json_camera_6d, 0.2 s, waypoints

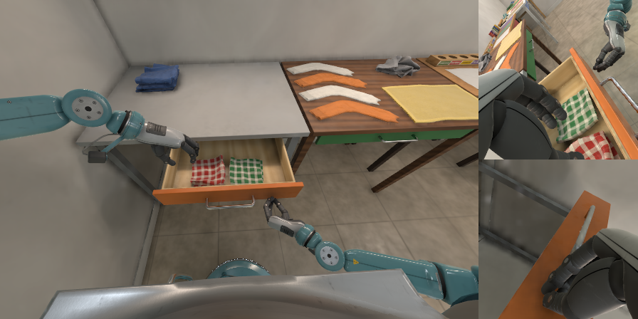R 126 155 585, -5 -59 81, -100 4 -3, 0, tips 14 42 123, 22 51 125, 4 51 125. L -166 2 462, 9 57 82, -98 20 -4, 42, tips 15 -18 124, 21 -75 126, 4 -75 125. Base. Head -3 54. Camera 1294, 0 -58 -81
{"right": {"position": [0.126, 0.155, 0.585], "rotation": [0.015, 0.807, 0.590, -0.999, 0.040, -0.030], "gripper": 0.000, "thumb": [0.014, 0.042, 0.123], "index": [0.022, 0.051, 0.125], "middle": [0.004, 0.051, 0.125]}, "left": {"position": [-0.166, 0.002, 0.462], "rotation": [0.186, 0.798, -0.573, -0.978, 0.203, -0.035], "gripper": 0.042, "thumb": [0.015, -0.018, 0.124], "index": [0.021, -0.075, 0.126], "middle": [0.004, -0.075, 0.125]}, "base": [0.000, 0.000, 0.000], "head": [-0.051, 0.949]}

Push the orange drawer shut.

{"right": {"position": [0.125, 0.155, 0.588], "rotation": [0.017, 0.735, 0.678, -0.998, 0.051, -0.030], "gripper": 0.000, "thumb": [0.015, 0.044, 0.123], "index": [0.021, 0.049, 0.124], "middle": [0.004, 0.051, 0.125]}, "left": {"position": [-0.166, 0.002, 0.462], "rotation": [0.185, 0.799, -0.573, -0.979, 0.199, -0.039], "gripper": 0.042, "thumb": [0.015, -0.018, 0.124], "index": [0.021, -0.075, 0.126], "middle": [0.004, -0.076, 0.125]}, "base": [0.001, 0.000, 0.000], "head": [-0.055, 0.942]}
